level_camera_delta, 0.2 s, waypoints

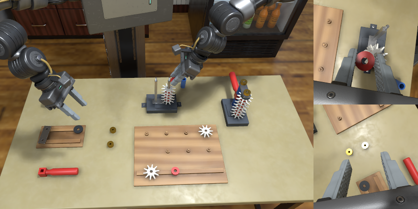R -239 673 486, 49 87 -11, -22 0 -98, 47. L 77 705 656, -50 87 1, 2 0 100, 29. Base. Camera 1672, 1 80 60, 100 -2 0

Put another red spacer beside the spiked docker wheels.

R499500500 L485501531501508501471 B500500500
